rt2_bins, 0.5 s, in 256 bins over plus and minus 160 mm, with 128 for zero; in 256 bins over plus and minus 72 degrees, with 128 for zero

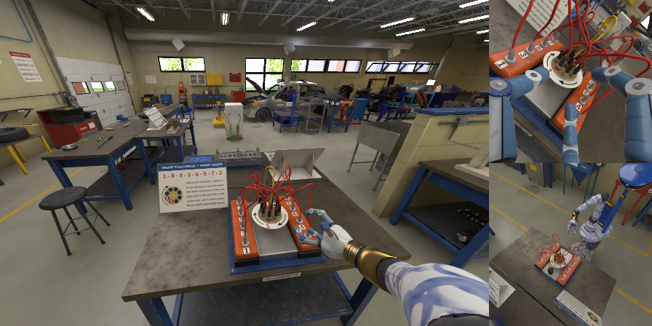R 468 69 309, 71 63 -31, 68 -73 7, 60, tips 0 -38 147, 32 19 147, -33 19 147. Base. Camera 29 174 752, 86 22 -46, 25 -97 0

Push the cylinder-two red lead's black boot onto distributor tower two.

1 128 128 128 128 128 128 148 128 128 128 128 128 128 128 128 128 128 128 128
